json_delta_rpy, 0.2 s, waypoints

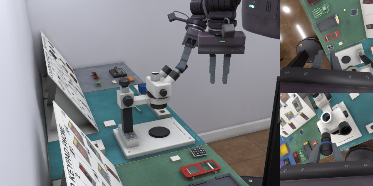R 460 40 278, 44 18 -88, -35 -87 -35, 31. L 465 268 311, -1 0 -100, 88 -47 0, 20. Base. Camera 888 914 595, -28 -88 -39, -95 32 -4

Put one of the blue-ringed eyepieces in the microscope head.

{"right": {"position": {"x": 7.6, "y": -0.4, "z": -7.8}, "rotation": {"roll": 0.1, "pitch": -0.1, "yaw": 0.1}, "grip": 0.00}, "left": {"position": {"x": 0.1, "y": 0.3, "z": -0.1}}, "base": {"forward": -0.1, "left": 0.0, "turn_left": 0.0}}
